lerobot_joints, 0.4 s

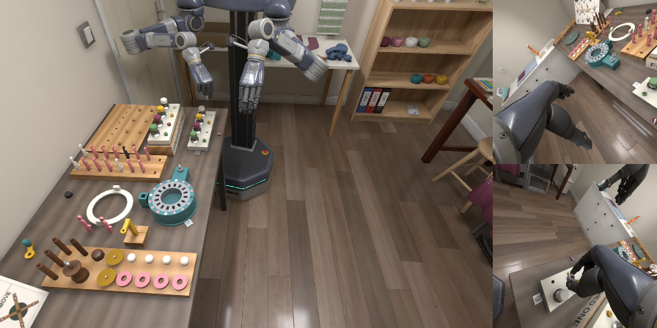R joints 39 81 -83 119 69 -67 28, 398 -21 986, 0 0 -100, 62 79 0, 5, tips 15 31 125, 16 58 126, 7 44 67, -10 42 59, -21 41 53. L joints 40 82 -55 93 56 -97 38, 560 205 1097, 0 0 -100, -100 0 0, 96, tips 15 12 123, 21 -106 124, 4 -106 125, -13 -107 122, -28 -104 102. Torso joints 566. Base. Camera 1361 421 1629, -67 -18 -72, -27 96 1
{"right_j1.pos": 39.4, "right_j2.pos": 81.4, "right_j3.pos": -82.9, "right_j4.pos": 118.6, "right_j5.pos": 68.9, "right_j6.pos": -67.1, "right_j7.pos": 28.1, "right_grip.pos": 5, "right_thumb_x.pos": 15.2, "right_thumb_y.pos": 31.0, "right_thumb_z.pos": 124.8, "right_index_x.pos": 15.8, "right_index_y.pos": 57.6, "right_index_z.pos": 125.7, "right_middle_x.pos": 6.7, "right_middle_y.pos": 44.1, "right_middle_z.pos": 66.6, "right_ring_x.pos": -10.3, "right_ring_y.pos": 41.6, "right_ring_z.pos": 58.6, "right_little_x.pos": -21.3, "right_little_y.pos": 41.0, "right_little_z.pos": 53.0, "left_j1.pos": 40.5, "left_j2.pos": 81.8, "left_j3.pos": -55.3, "left_j4.pos": 93.5, "left_j5.pos": 55.6, "left_j6.pos": -97.2, "left_j7.pos": 38.0, "left_grip.pos": 100, "left_thumb_x.pos": 15.1, "left_thumb_y.pos": 12.0, "left_thumb_z.pos": 123.1, "left_index_x.pos": 21.1, "left_index_y.pos": -105.7, "left_index_z.pos": 124.2, "left_middle_x.pos": 4.0, "left_middle_y.pos": -106.2, "left_middle_z.pos": 125.3, "left_ring_x.pos": -12.5, "left_ring_y.pos": -106.9, "left_ring_z.pos": 121.5, "left_little_x.pos": -28.1, "left_little_y.pos": -104.4, "left_little_z.pos": 102.2, "t1.pos": 566.0, "forward.pos": 0.0, "left.pos": 0.0, "turn_left.pos": 0.0}

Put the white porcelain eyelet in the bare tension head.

{"right_j1.pos": 41.4, "right_j2.pos": 72.1, "right_j3.pos": -95.3, "right_j4.pos": 115.0, "right_j5.pos": 60.2, "right_j6.pos": -57.4, "right_j7.pos": 19.0, "right_grip.pos": 0, "right_thumb_x.pos": 16.2, "right_thumb_y.pos": 41.1, "right_thumb_z.pos": 121.7, "right_index_x.pos": 18.0, "right_index_y.pos": 46.5, "right_index_z.pos": 122.7, "right_middle_x.pos": 6.7, "right_middle_y.pos": 44.1, "right_middle_z.pos": 63.5, "right_ring_x.pos": -10.3, "right_ring_y.pos": 42.6, "right_ring_z.pos": 56.6, "right_little_x.pos": -21.3, "right_little_y.pos": 41.0, "right_little_z.pos": 52.0, "left_j1.pos": 40.6, "left_j2.pos": 81.7, "left_j3.pos": -55.4, "left_j4.pos": 93.6, "left_j5.pos": 55.5, "left_j6.pos": -97.1, "left_j7.pos": 38.0, "left_grip.pos": 100, "left_thumb_x.pos": 15.1, "left_thumb_y.pos": 12.0, "left_thumb_z.pos": 123.1, "left_index_x.pos": 21.1, "left_index_y.pos": -105.7, "left_index_z.pos": 124.2, "left_middle_x.pos": 4.0, "left_middle_y.pos": -106.2, "left_middle_z.pos": 125.3, "left_ring_x.pos": -12.5, "left_ring_y.pos": -106.9, "left_ring_z.pos": 121.5, "left_little_x.pos": -28.1, "left_little_y.pos": -104.4, "left_little_z.pos": 102.2, "t1.pos": 566.8, "forward.pos": 0.0, "left.pos": 0.0, "turn_left.pos": 0.0}
